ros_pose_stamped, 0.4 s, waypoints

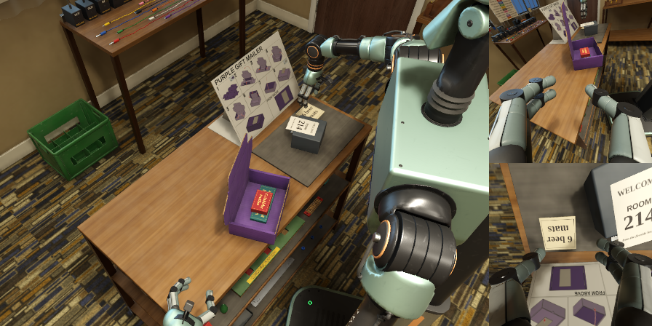R 331 -660 945, 0 0 -100, 38 92 0, 77, tips 0 -48 145, 12 46 146, -12 47 146. L 467 248 1037, 6 -91 -41, -97 4 -24, 44, tips 0 31 145, 12 -30 147, -12 -30 147. Base. Camera 244 595 2010, 18 -62 -77, -96 -28 0
right_pose: {position: {x: 0.3307, y: -0.6603, z: 0.9454}, orientation: {x: -0.194, y: -0.981, z: 0.002, w: 0.001}}
right_gripper: {position: 0.0770}
right_thumb: {thumb_x: 0.0000, thumb_y: -0.0476, thumb_z: 0.1452}
right_index: {index_x: 0.0115, index_y: 0.0465, index_z: 0.1462}
right_middle: {middle_x: -0.0115, middle_y: 0.0465, middle_z: 0.1463}
left_pose: {position: {x: 0.4672, y: 0.2477, z: 1.0370}, orientation: {x: 0.533, y: -0.647, z: 0.445, w: 0.316}}
left_gripper: {position: 0.0442}
left_thumb: {thumb_x: 0.0000, thumb_y: 0.0313, thumb_z: 0.1454}
left_index: {index_x: 0.0115, index_y: -0.0300, index_z: 0.1468}
left_middle: {middle_x: -0.0115, middle_y: -0.0299, middle_z: 0.1469}
base: {forward: 0.0000, left: 0.0000, turn_left: 0.000}

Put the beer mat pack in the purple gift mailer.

right_pose: {position: {x: 0.3312, y: -0.6609, z: 0.9446}, orientation: {x: -0.194, y: -0.981, z: 0.001, w: 0.001}}
right_gripper: {position: 0.0776}
right_thumb: {thumb_x: 0.0000, thumb_y: -0.0483, thumb_z: 0.1452}
right_index: {index_x: 0.0115, index_y: 0.0468, index_z: 0.1462}
right_middle: {middle_x: -0.0115, middle_y: 0.0469, middle_z: 0.1463}
left_pose: {position: {x: 0.4670, y: 0.2469, z: 1.0375}, orientation: {x: 0.533, y: -0.648, z: 0.444, w: 0.315}}
left_gripper: {position: 0.0449}
left_thumb: {thumb_x: 0.0000, thumb_y: 0.0316, thumb_z: 0.1455}
left_index: {index_x: 0.0115, index_y: -0.0309, index_z: 0.1468}
left_middle: {middle_x: -0.0115, middle_y: -0.0309, middle_z: 0.1470}
base: {forward: -0.0043, left: -0.0287, turn_left: 0.002}
